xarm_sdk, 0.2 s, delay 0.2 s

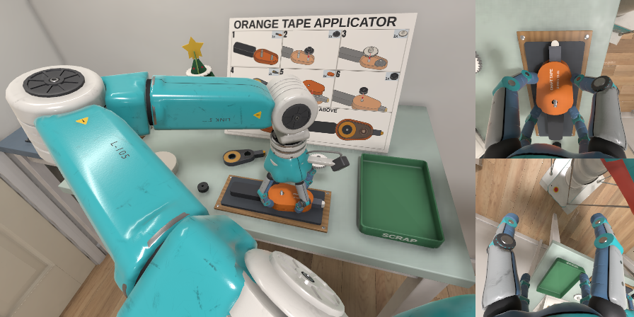R 286 43 152, 0 0 -100, 0 100 0, 126, tips 0 -73 123, 72 0 123, 0 72 123, -72 0 123. L 323 406 34, 0 1 -100, -48 -88 -1, 64, tips 0 39 123, 39 0 123, 0 -39 123, -39 0 123. Camera 17 249 465, 55 49 -68, 57 -81 -12
right.set_servo_cartesian([286.4, 43.1, 151.7, 180.0, -0.1, -179.9])
right.set_gripper_position(850)
right.move_thumb(0.0, -72.5, 123.2)
right.move_index(72.4, 0.0, 123.3)
right.move_middle(0.0, 72.4, 123.3)
right.move_ring(-72.4, 0.0, 123.3)
left.set_servo_cartesian([323.3, 406.1, 34.3, -179.5, 0.0, -28.8])
left.set_gripper_position(435)
left.move_thumb(0.0, 38.6, 123.0)
left.move_index(39.2, 0.0, 123.1)
left.move_middle(0.0, -39.3, 123.0)
left.move_ring(-39.1, 0.0, 122.9)

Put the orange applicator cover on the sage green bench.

left.set_servo_cartesian([326.0, 407.8, 52.9, -179.5, 0.0, -28.8])
left.set_gripper_position(334)
left.move_thumb(0.0, 26.7, 120.1)
left.move_index(22.1, 0.0, 119.2)
left.move_middle(0.0, -22.2, 119.1)
left.move_ring(-22.1, 0.0, 119.2)
